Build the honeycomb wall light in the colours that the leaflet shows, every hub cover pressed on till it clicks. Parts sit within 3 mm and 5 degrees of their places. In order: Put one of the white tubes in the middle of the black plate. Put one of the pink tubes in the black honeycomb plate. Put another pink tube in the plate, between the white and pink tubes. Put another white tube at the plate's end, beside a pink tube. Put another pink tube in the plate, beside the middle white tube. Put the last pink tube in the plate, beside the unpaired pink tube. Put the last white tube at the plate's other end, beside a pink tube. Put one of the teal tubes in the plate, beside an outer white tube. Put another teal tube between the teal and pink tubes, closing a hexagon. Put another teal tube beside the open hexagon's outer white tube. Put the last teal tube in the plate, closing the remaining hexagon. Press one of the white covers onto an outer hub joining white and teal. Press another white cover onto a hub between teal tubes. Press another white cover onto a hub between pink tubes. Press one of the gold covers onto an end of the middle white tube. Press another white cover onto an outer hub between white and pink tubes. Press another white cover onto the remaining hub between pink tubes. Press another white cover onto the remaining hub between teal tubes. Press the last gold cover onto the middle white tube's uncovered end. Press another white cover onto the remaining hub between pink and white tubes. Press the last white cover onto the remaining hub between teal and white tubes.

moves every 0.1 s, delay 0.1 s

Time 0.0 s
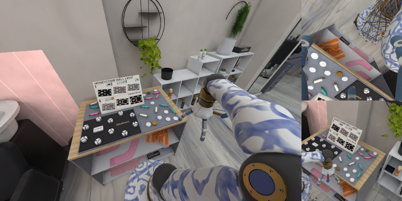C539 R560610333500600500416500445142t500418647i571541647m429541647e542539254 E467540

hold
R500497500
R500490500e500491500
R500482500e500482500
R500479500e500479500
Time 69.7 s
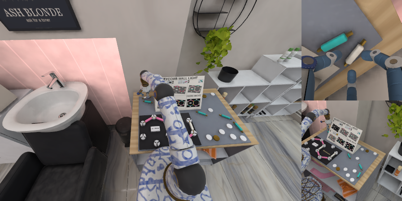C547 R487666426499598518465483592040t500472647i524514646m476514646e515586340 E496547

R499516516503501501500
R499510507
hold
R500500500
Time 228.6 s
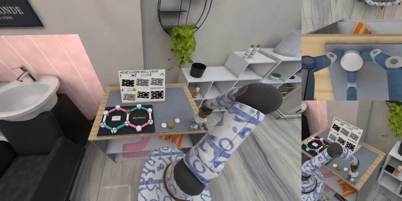C547 R588680349500600500410500543040t500472646i524514646m476514647e578552301 E496547

Rt500505498i493496497m507496497
Rt500510496i487492494m513492494
Rt500513495i483490492m517490492
Ri485491493m516491493
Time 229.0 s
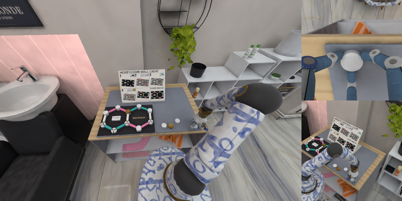C547 R588680349500600500410500543037t500474646i523513646m477513646e578552301 E496547

hold
hold
R500490500t500516493i481489490m520489490
R498479499t500527486i468482479m532481478
R489470498t500534479i460478468m540477467
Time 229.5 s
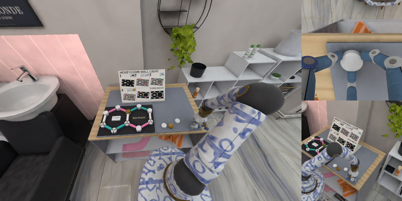C547 R588677349500600500410500543036t500474646i523513645m478513646e577551300 E496547

R477468498
R459478498i460478469m541476467
R443490496t500532481
R437497496
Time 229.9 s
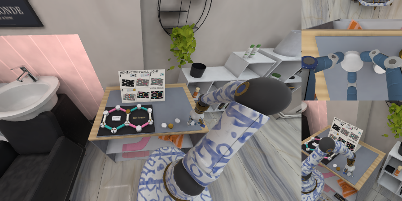C547 R574666348500600500410500543034t500476645i522513645m478513645e568543294 E496547

R436499496
R436501495500499501500
R436501495
R435500496500500501500
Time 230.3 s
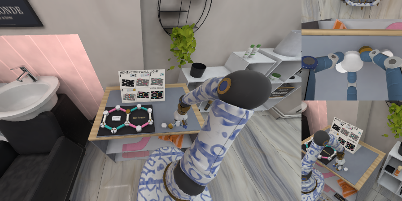C547 R542666345501600500410500543034t500476645i522513645m478513645e552538296 E496547

R436500496
R436500496
R436500496
R436501496
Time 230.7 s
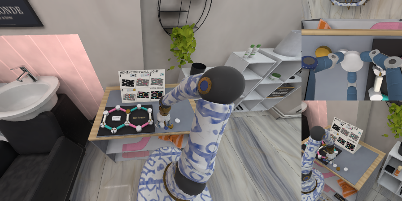C547 R517665343501600500410501543034t500476645i522513645m478513645e542538299 E496547

R435501496
R436500496
R437500496
R435500496
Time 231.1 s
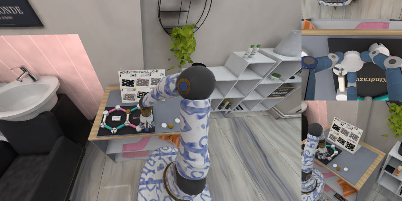C547 R489666341501600500410501543034t500476645i522513645m478513645e530541304 E496547

R435500496
R437500495e470516513
R438500495
R439500496
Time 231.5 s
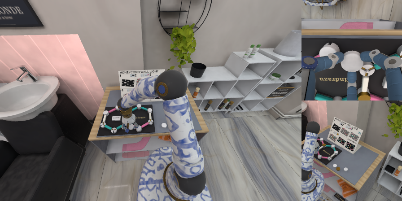C547 R460666339501600500410501543034t500476645i522513645m478513645e515547310 E496547

R441500496
R449501497
R458504497
R472509498
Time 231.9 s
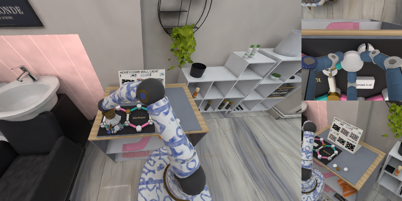C547 R434667337501600500410501543034t500476645i522513645m478513645e497559314 E496547

R484513500
R493509501
Ri459478468m541475466
hold
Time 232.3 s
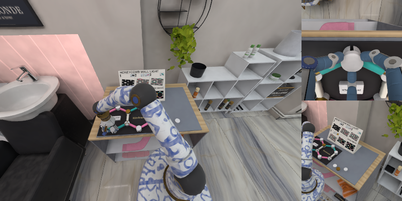C547 R429671337500600500410500543034t500476645i522513645m478513645e493563315 E496547

hold
hold
hold
R500501501
R500502502
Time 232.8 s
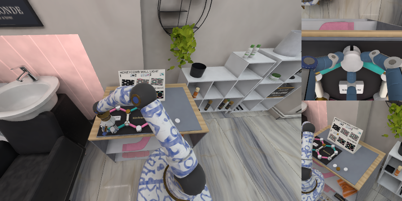C547 R429671337500600500410500543034t500476645i521514645m477513645e494562315 E496547

R501504501
R501506500
R500506500
R500506500
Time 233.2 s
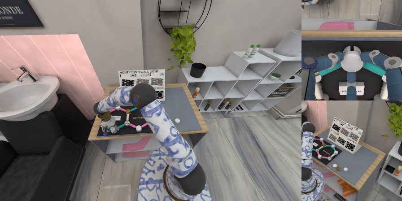C547 R429672337500600500410500543034t500476645i521514645m477513645e493563315 E496547

R500505500
R500505500
R500506500i461478469m542477466
R500508500
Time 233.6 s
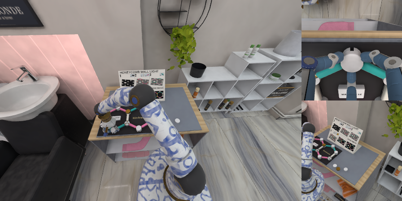C547 R429674337500600501410500543034t500476645i521514645m477513645e492564316 E496547

R500510500
R500511500t500532481i461476469m541476467
R500511500
hold
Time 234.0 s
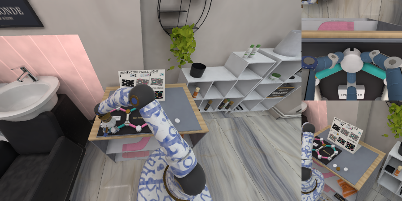C547 R429675338500600501410499543034t500476645i521513644m477513645e492565316 E496547

hold
R500505500t500518492i478487488m524486487
R500501500t500501500i499500500m501500500
R501501500t500499500i501500500m500500501
Rt500499500i501500500m499500500
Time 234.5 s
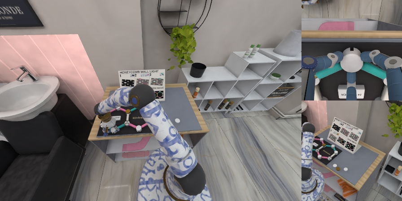C547 R429674337500600501410500543037t500474645i522514645m476513646e492564316 E496547

Rt500498500i501500500m499500500
Rt500498500i501500500m499501500
Rt500497500i502501500m498501500
R500500500
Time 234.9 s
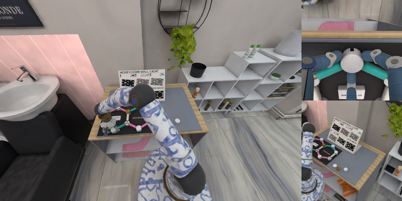C547 R429675337500600500410500543042t500471645i524515645m474514646e492564316 E496547

R500493500t500499500
R502484500t500499500i502501500m498501500
R513479501t500498501i503501501m498502500
R527480503t500497501i503501501
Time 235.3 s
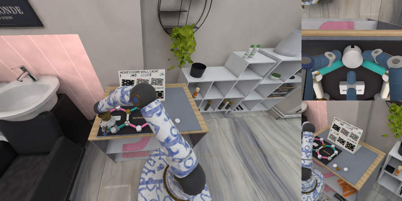C547 R430670337500600501410500543045t500470645i526516645m472515646e494563315 E496547

R540486504t500497501
R548494505i502501501
R552499505
R553500505e533485497
